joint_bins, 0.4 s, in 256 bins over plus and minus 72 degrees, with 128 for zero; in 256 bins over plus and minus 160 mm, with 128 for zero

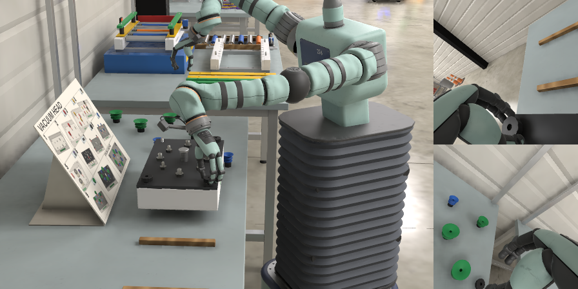R joints 125 80 -108 125 -138 108 -97, 471 -288 218, 0 0 -100, 64 -77 0, 38, tips 12 14 104, 20 64 106, 6 65 105. L joints 88 40 -68 32 101 -133 162, 641 401 121, 0 1 -100, 31 -95 -1, 25, tips 13 -21 104, 20 -57 106, 5 -59 105. Torso joints 216. Base. Camera 1134 1682 750, -35 -86 -37, -93 37 0

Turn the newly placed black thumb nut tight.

128 128 128 128 128 128 128 120 128 128 128 128 128 128 128 128 128 126 132 128 138 128 128 127 15 130 112 122 127 135 125 128 137 125 128 128 128 128
